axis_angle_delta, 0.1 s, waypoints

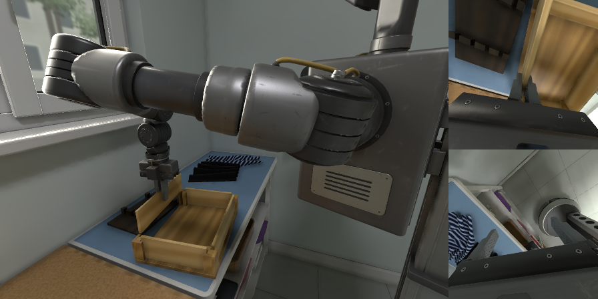R 399 -437 211, 0 0 -100, -100 0 0, 110. L 527 281 123, 0 0 -100, -86 -51 0, 8. Base. Camera -36 549 456, 68 -67 -29, -70 -71 -2

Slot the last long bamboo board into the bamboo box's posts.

right position: 0.0 0.0 0.0; rotation: 0.82 -0.30 -0.48 0.3
left position: -0.1 0.0 -2.4; gripper: 0.0
base: 0.0 0.0 0.0
